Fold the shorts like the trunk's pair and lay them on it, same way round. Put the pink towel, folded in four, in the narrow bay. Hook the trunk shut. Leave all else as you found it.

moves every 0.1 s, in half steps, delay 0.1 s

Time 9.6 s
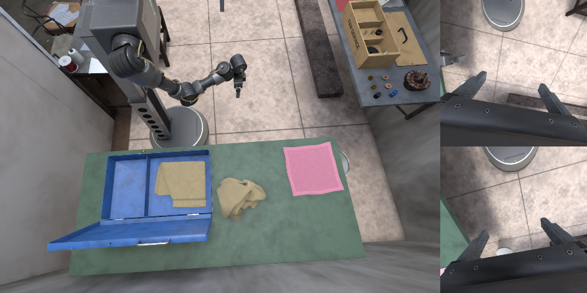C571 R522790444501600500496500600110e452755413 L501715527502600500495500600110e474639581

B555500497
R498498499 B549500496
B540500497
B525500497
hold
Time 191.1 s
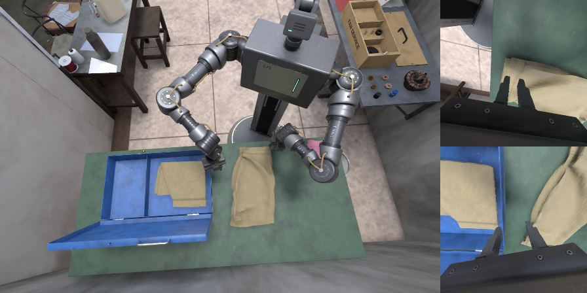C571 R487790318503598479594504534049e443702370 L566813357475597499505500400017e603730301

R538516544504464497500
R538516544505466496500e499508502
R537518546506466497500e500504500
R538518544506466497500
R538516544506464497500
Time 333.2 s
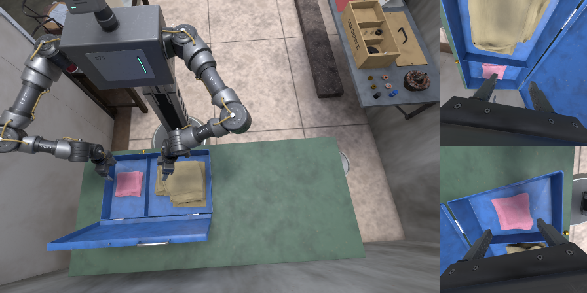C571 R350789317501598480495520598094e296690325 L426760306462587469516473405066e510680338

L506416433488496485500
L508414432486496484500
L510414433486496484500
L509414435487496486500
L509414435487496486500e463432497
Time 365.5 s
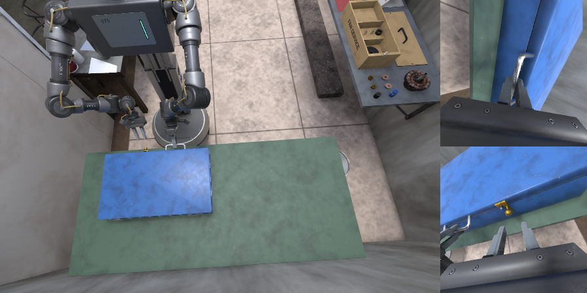C571 R378801368517572433402520496033e309722379 L427807357503570429504429430010e469711380

hold
L501502498499502497514
hold
hold
hold
L500500500
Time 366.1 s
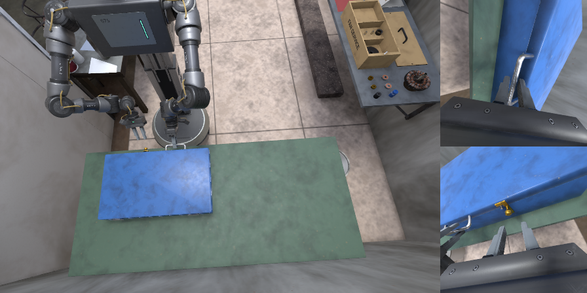C571 R378802368517572433402520496033e309722379 L427808357503569428503428431024e469711380

hold
hold
hold
L499488515
L499474529
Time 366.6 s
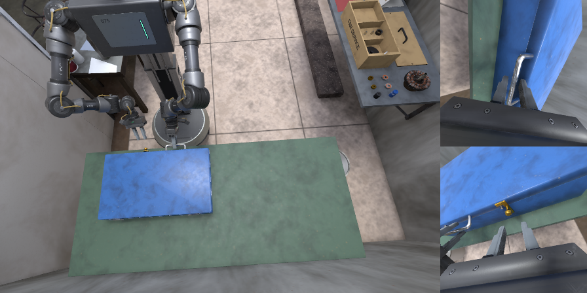C571 R378802368517572433402520496033e309722379 L427807357503569428503428431024e468711380

L499466538
L500468534
L500478522
hold
hold
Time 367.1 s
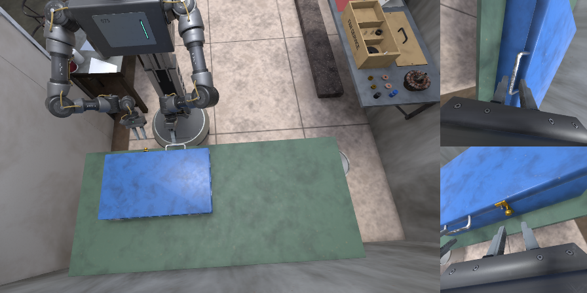C571 R378802368517572433402520496033e309722379 L427801364503570428503428430024e479720386

hold
R500500500 L500500500
R487492507505504496540 L512492511504500505540
R464480517511512488540 L532478526511500510540
R443470527516518481540 L548468538516500513540
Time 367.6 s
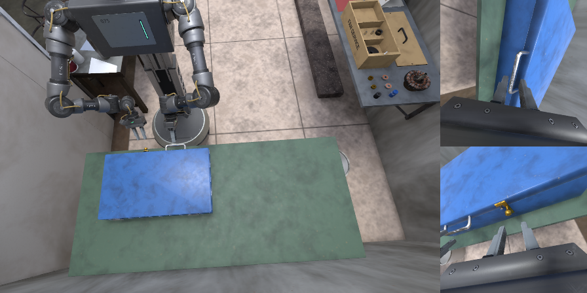C571 R376801368517573434402522499033e305721380 L428800365501571430504430429024e484718387

R437466530520520479540 L551462545517502515540e558428488
R438466533521522477540 L551464545517502515540e550400477
R434466531521522477540e366514593 L551462545518502514540e566394487
R438466529519522476533e381498589 L551464545518502514537e598418519
R436466528520520479500e402472562 L553462546517502515500e628452557
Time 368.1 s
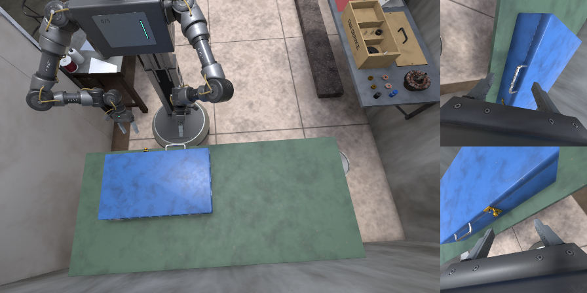C571 R363793376520579443409537519091e282722392 L439792375493579439510440421087e496702384

R452472523517516484500e440458525 L543468534513502514500e614480566
R474484511e472472506 L525482517e565496545
Re494490499 L505496503e520502517
R496504500 Le504502502
R496504500500500500500
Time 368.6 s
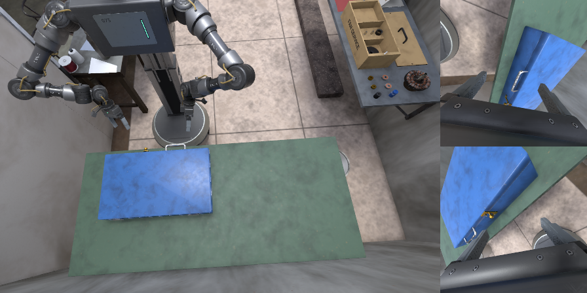C571 R353787380523583449416544533110e268716400 L448786382485583447514448415109e516696394

hold
hold
hold
hold
hold
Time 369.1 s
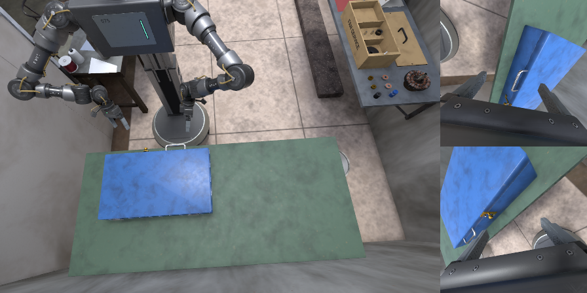C571 R353788380523583449416544533110e268716401 L447786382485583447514448415109e516696394

R500500500
hold
hold
hold
hold
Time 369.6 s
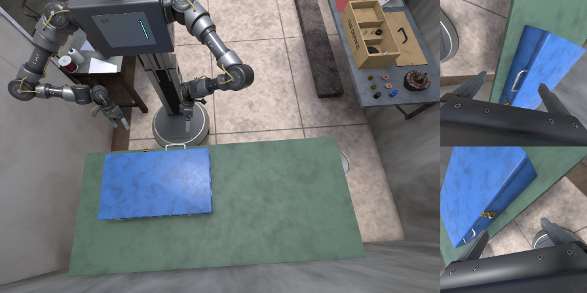C571 R353788380523583449416544533110e268716400 L447786382485583447514448415109e516696394

hold
hold
hold
hold
hold
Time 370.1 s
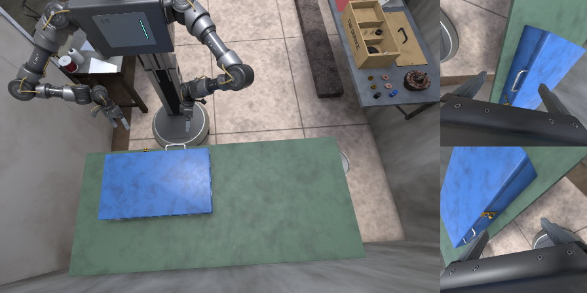C571 R353788380523583449416544533110e268716400 L447786382485583447514448415109e516696394

hold
hold
hold
hold
hold
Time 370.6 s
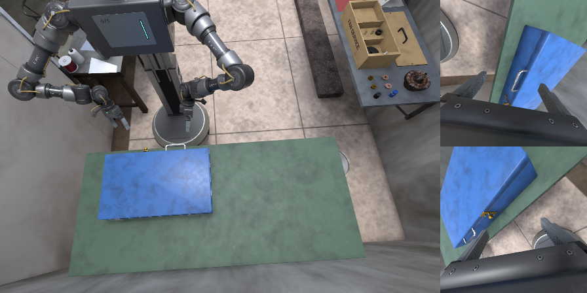C571 R353788380523583449416544533110e268716400 L447786382485583447514448415109e516696394

hold
hold
hold
hold
hold
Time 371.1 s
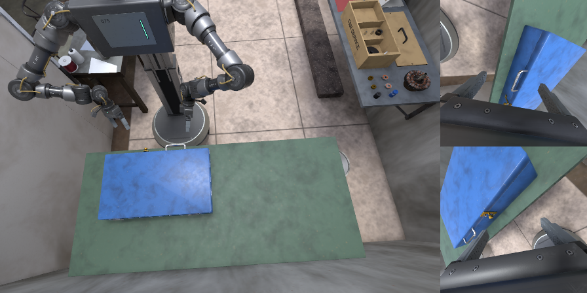C571 R353788380523583449416544533110e268716400 L447786382485583447514448415109e516696394

done
